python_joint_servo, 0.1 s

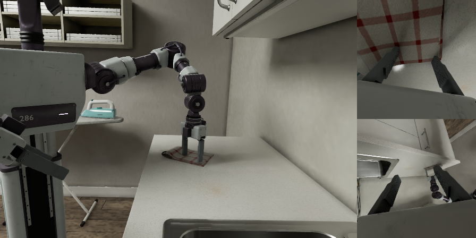R joints 107 59 -105 127 -35 21 80, 418 -81 171, 0 76 -64, -100 0 0, 85. L joints -18 110 -7 119 -58 4 27, 324 481 21, 0 0 -100, 99 -10 0, 81. Torso joints 745. Camera 920 -232 376, -68 71 -21, 72 69 3
right.servo_j([1.861, 1.028, -1.839, 2.220, -0.606, 0.363, 1.397])
right.gripper.move(0.085)
left.servo_j([-0.321, 1.925, -0.117, 2.085, -1.015, 0.076, 0.472])
left.gripper.move(0.081)
torso.move(0.745)

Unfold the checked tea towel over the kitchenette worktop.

left.servo_j([-0.348, 1.912, -0.108, 2.081, -1.005, 0.056, 0.467])
